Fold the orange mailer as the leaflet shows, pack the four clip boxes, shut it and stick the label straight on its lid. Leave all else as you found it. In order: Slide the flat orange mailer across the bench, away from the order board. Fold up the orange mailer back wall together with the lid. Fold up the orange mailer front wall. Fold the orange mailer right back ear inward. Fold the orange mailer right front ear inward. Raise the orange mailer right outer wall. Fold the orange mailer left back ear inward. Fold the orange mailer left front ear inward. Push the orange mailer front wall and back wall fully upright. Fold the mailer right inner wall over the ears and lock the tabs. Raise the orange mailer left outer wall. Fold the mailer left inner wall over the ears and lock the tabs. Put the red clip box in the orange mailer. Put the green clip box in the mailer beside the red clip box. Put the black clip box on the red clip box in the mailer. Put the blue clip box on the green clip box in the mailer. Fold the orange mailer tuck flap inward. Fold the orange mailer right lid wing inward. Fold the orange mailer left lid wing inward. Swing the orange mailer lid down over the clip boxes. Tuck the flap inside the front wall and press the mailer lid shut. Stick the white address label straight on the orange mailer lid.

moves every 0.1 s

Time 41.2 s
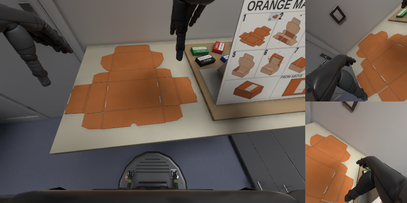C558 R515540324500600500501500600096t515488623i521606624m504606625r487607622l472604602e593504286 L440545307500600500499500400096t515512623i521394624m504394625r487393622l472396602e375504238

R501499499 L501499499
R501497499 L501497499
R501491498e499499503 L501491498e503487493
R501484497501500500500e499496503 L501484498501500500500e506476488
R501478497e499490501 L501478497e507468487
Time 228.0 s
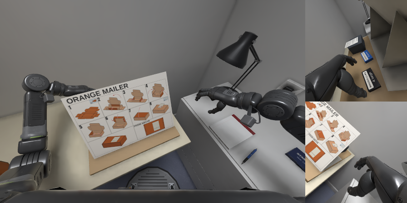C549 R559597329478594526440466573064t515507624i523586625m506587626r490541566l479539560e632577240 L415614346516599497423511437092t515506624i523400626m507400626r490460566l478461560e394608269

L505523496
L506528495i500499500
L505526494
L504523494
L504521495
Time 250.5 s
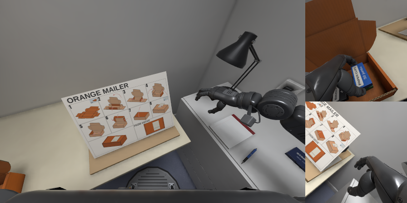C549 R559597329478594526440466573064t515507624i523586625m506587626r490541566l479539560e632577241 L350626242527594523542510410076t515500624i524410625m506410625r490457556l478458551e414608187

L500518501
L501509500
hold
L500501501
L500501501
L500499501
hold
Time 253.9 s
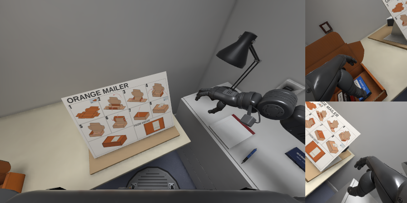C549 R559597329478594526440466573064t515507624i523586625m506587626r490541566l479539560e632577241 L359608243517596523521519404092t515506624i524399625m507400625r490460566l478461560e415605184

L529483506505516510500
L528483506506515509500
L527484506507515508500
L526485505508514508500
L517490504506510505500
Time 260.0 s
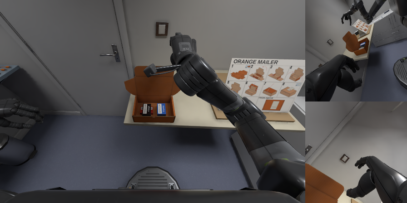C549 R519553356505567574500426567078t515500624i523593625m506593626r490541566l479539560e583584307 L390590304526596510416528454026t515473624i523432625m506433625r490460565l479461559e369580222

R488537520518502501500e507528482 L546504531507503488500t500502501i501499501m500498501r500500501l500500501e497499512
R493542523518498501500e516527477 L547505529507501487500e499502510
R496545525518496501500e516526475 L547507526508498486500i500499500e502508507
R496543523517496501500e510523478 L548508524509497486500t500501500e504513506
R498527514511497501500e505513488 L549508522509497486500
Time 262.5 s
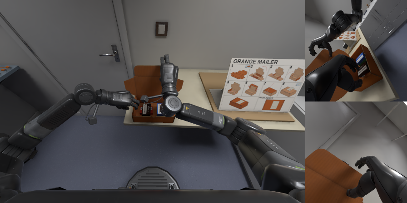C549 R513576370501538593500407538078t515500624i523593625m506593626r490541566l479539560e588599295 L472613337521592533403523497030t515475624i524431625m506431626r490460566l479461560e382592274

L504510499505507511500
L503516503503504506500
L502522507
L501525509
L500523509
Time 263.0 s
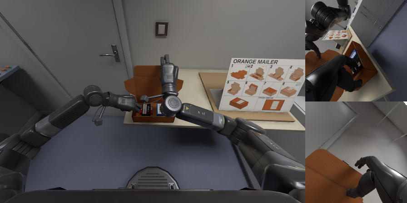C549 R513576370501538593501407538078t515500624i523593625m506593626r490541566l479539560e588599295 L472623339512592537401510506030t515475624i524431625m506431626r490460566l479461560e386594277

L500514505
hold
hold
L501499499
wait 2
R501499499 L501498499
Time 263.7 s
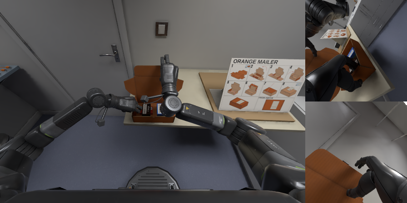C549 R513576370501538593500407538078t515500624i523593625m506593626r490541566l479539560e588599295 L473627341512592537401510506030t515475624i524431625m506431626r490460566l479461560e387596276

R502499499 L502498498
L502498497
hold
hold
hold
R501505500 Lt500494500i500505500m500506500
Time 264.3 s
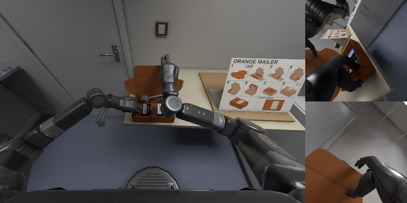C549 R514576370501538593501407538078t515500624i523593625m506593626r490541566l479539560e588599295 L473627340512592537401510506030t515475624i524431625m506431626r490460566l479461560e387596276

R502511500 Lt500489500i500511500m500512500
R502515501 Lt500489500i500512500m500512500
R502513501 Lt500491498i499504499m500505498r500500499l500500499
R501508500 Lt502479492i498509496m499509495r500500497l500500498
R501503500501501500500 Lt502477490i498509496m499510494l501500497
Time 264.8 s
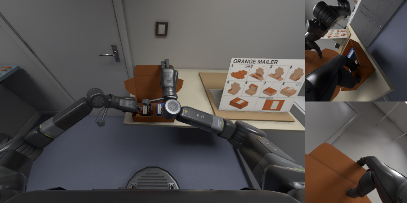C549 R514582370501538593500407538078t515500624i523593625m506593626r490541566l479539560e588601292 L473627340512592537401510506006t516463623i523442624m506442625r490460565l478461559e387596276

R501506500506501500500 Lt502478491i498511496m499511495r500500497
R501512500511500500500 Lt503474488i498514495m499514493r500500497l501499497
R501512497515500499500 Lr500500497
R501510493517500499500e500506494 Lm500514493r500500497l500500498
R500511489515500500500i500493502 Lt503476490i498513495m501513494r500500497l500500498
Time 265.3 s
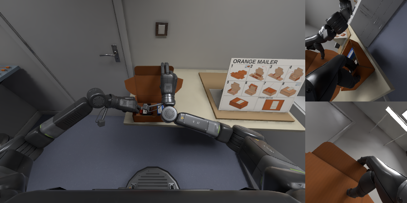C549 R514585370502522598500402522080t515501624i524599624m506593626r490541566l479539560e588604290 L473627341512592537401510506004t515462623i523443625m504443624r490460560l479460555e387596277

R500512486512499500500i500491502 Lt503478490i498512495m501512494l500500498
R500514484507500499500t500498500i500488502 Lt502480492i499510496m500511495r500499498l500499498
R501516484i500485502 Lt502483493i499509496m499510495
R500519483499500499500t500501500i500488503m500499500 Lt501484494i499508497m499509496l500499499
R500521484496500499500t500507500m500495500r500500499l500500499 Lt501486495i498507497m499508496r499499499l500499499
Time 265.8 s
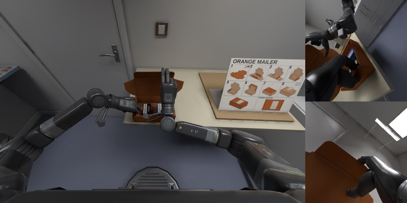C549 R514587362502506600501400506087t515500624i524605622m506598625r490541566l479539560e588608286 L473627341512592538401510506004t515462623i524443625m507443625r490459557l478459552e387596277

R501519488490500499500t501513501i499485504m500492500r500500497l500500498 Lt501487495
R501513490484500499500t501515500i499485503m500492500l501500497e505502494 Lr500499499
R501508490481500499500t500494500i500491501m500498500r500500501l500500501 Lt501486495r500498499
R501506490480500500500 Lt501484494i499508497m499509496
R500505490480500500500i500497500 Lt501483494i499509497
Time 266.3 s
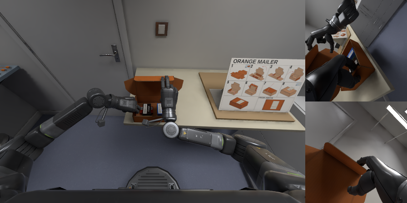C549 R514594355501528596500404528072t515508625i524594625m506595625r490540565l479539558e590609282 L473627340512592537401510506005t515462623i523443624m507443625r490458556l478458551e387596276

R500505491480500500500
R500506493480500500500i500495501e497499504
R500507495479500500500i500494501m500496500e496498507 Lt501484494
R500508498479500499500e494497508
R500508500480500499500i500494501m500495501e494497508 Lt501486495i499508497m499508496
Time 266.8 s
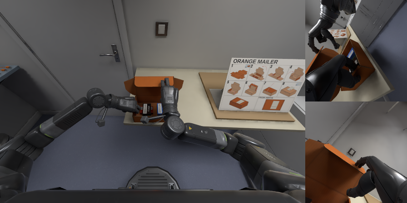C549 R514597351501559581501419559079t515501625i524594625m506596625r490541566l479539560e588609284 L473626340512592537401510506005t515462624i523443625m506443625r490457556l478458551e387596277

R500507500487500500500 Li499507497
R500505500494500500500m500493501 Lt500487495
R501503500 Lm500508496
Rm500494500
R501501499i499500500m500494500 Lt501485494i499508497
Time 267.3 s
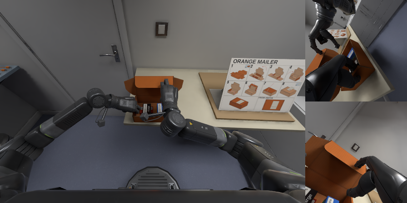C549 R514599350501570572501428570076t515501625i524590626m506594626r490541566l479539560e587609285 L473627340512592537401510506005t515462624i523443625m506443625r490457556l478458551e387596276

R501495492503500500500m500494500
R501487482509500500500i500502500
R501479477511500500500i500503500
R500474477510500500500
R493486476505500502500m500499500e491505500
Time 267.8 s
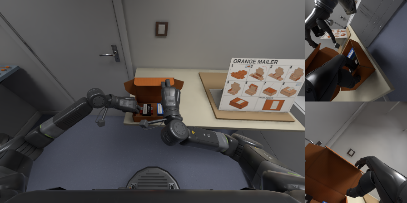C549 R514591343502559580501420559075t515501625i523593626m506589626r490541566l479539560e587610283 L473627340512592537401510506005t515462623i524443625m506443625r490457556l478458551e387596276

R485506474500500505500m500501500e483513494
R477525477496501508500m500504500e476520487
R472535482495502510500e473523483
R470538485495502512500e474521481
R471538486495501514500e477519480
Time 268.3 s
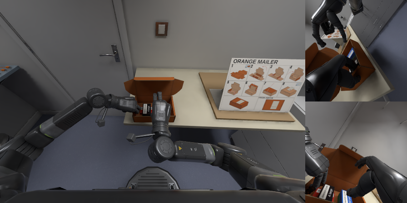C549 R503602333495562578512423562077t515501625i523593626m506592626r490541566l479539560e575619277 L473627340512592537401510506005t515462623i524443625m506443625r490457556l478458551e387596276

R477532489496500516500e484515481
R484525492497500518500e492511483
R494513496497498518500
R503502499498497518500 L501498500
R512492503499497519500
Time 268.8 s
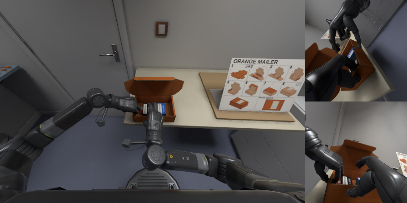C549 R493614329473562574535435567077t515501625i523593626m506593626r490541566l479539560e574624269 L473626340512592537401510506005t515462623i524443625m506443625r490457556l478458551e387596276

R517486506500496519500
R521481508500496518500e530490499
R524480510500497518500e531488499
R526481511501498519500e531488496
R527484512501499519500
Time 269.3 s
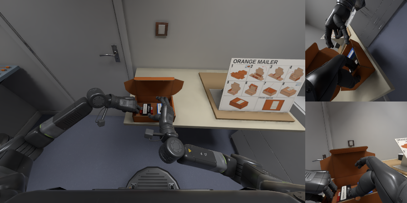C549 R503605333450548572551450570077t515501625i523593626m506593626r490541566l479539560e588620267 L473626340512592537401510506005t515462623i524443625m506443625r490457556l478458551e387596276

R528488513500500518500
R529490514500501518500
R529493515500502519500e523490490
R530496515501503519500e520490489
R530499516501505518500e516493489
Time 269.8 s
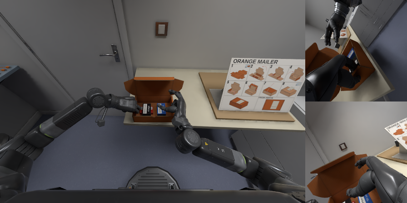C549 R517600341438528573567469568077t515501625i523593626m506593626r490541566l479539560e601614261 L473626340512592537401510506005t515462623i524443625m506443625r490457556l478458551e387596276

R530500517500506518500
R530501517500506518500
R530501516501506518500
R529501516502507517500e495509481
R527501515502507516500e485517477
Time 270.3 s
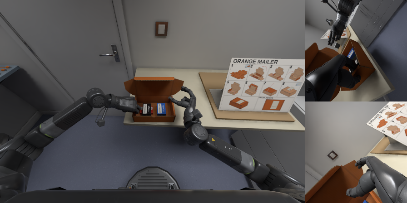C549 R533600350441507580580492560077t515501625i523593626m506593626r490541566l479539560e604614254 L473626340512592537401510506005t515462623i524443625m506443625r490457556l478458551e387596276

R518501510501505511500e486514483
R508501504 Lt501484494i498509497m499509496
hold
hold
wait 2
Lt500485495i498508497m500508496
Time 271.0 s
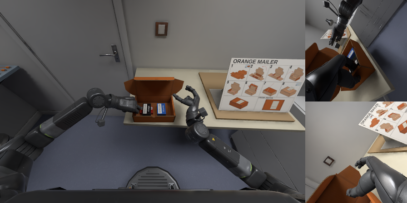C549 R538600353444501583583500556077t515501625i523593626m506593626r490541566l479539560e601617250 L473626340512592537401510506005t515462623i524443625m505443625r490457556l478458551e387596276

R499498500
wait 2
Lt501487495i499507497
hold
Lm500507496
hold
R500500504 Lt501485494i499508497m500508496
R499499515e488507505 Lt501483494i499509497m500509496
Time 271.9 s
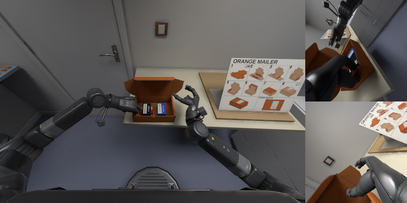C549 R538600354444501583583499556077t515501625i523593626m506593626r490541566l479539560e600618250 L473626341512592537401510506005t515463623i523443625m506443625r490457556l478458551e387596277

R497499523500501500500e478512508
R493499523e474514509
R489499518e472514507
R484499510501501501500e468515503 Lt500485495
R482499501501504500500e463516498 Lt500486495i498508497m499508497
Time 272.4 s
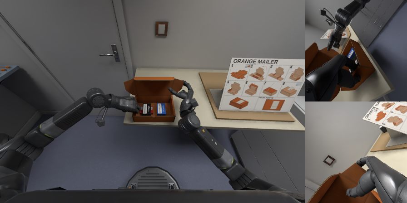C549 R532600363445500584584500555078t515501625i523594626m506593626r490541566l479539560e587624254 L473626340511592537401510506005t515463624i524443625m507443625r490457556l478458551e387596276

R483500493500511500500e457516494 Lt500487495m499507497
R484500488500516500500i500498500e455513495 L501498499500500500500t500487495i499506497m499506497
R483500485500518500500e456510499 Lt499488496i499506498
R481499485500516500500i500495500e458508499 Lm499504498
R480499486500512501500i500493501e464505498 Lt499486495m499505498
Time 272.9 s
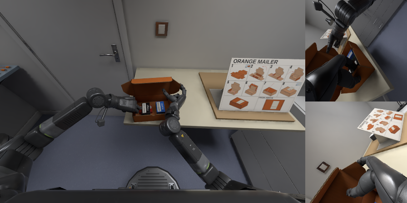C549 R525600358469500595595499531079t515501625i524597625m506593626r490541566l479539560e565631252 L473626340511592537401510505005t516464624i523443625m506444625r490457556l478458551e387596276

R482499486i500493501
R485500486500495500500i500494501
R487499487500487500500i500495501
R490499489500483500500
R491499493500481500500 Lt499488496m500504498
